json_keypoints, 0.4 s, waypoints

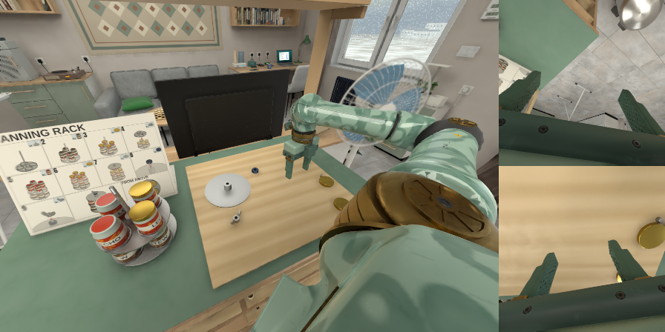R 308 -523 104, -7 2 -100, -31 -95 0, 72. L 444 315 309, 43 -1 -90, -1 100 -1, 110. Base. Head -52 39. Camera 161 -67 488, 48 -61 -63, -78 -62 0
{"right": {"points": [316.0, -525.1, 223.6, 322.1, -478.9, 103.8, 293.6, -566.6, 104.0]}, "left": {"points": [392.3, 316.0, 418.0, 443.2, 380.3, 308.9, 444.1, 250.3, 310.1]}, "base": [0.0, 0.0, 0.000], "head": [-0.902, 0.681]}

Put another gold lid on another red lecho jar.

{"right": {"points": [221.9, -639.3, 180.8, 225.1, -593.6, 60.7, 217.0, -685.5, 60.9]}, "left": {"points": [392.0, 315.9, 417.4, 442.8, 380.3, 308.3, 443.7, 250.3, 309.5]}, "base": [-0.1, 0.0, 0.000]}
